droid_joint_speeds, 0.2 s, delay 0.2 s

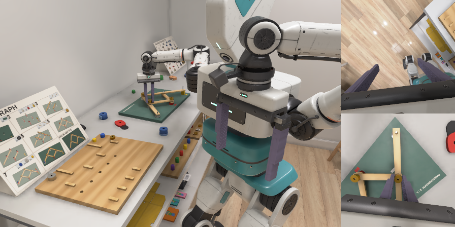R joints 81 138 -89 93 -83 85 -112, 31 -691 847, 0 0 -100, 92 -40 0, 24. L joints -9 138 37 105 -38 94 -143, 349 268 1107, 0 0 -100, 0 -100 0, 128. Torso joints 270. Base. Camera 749 570 1442, -51 -74 -43, -82 57 -2

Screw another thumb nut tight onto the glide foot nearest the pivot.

[-0.09, -0.01, -0.03, 0.01, 0.05, -0.08, 2.10, 1.00, 0.00, 0.00, 0.00, 0.00, 0.00, 0.00, 0.00, 0.00, 0.001, 0.000, 0.000, 0.00]
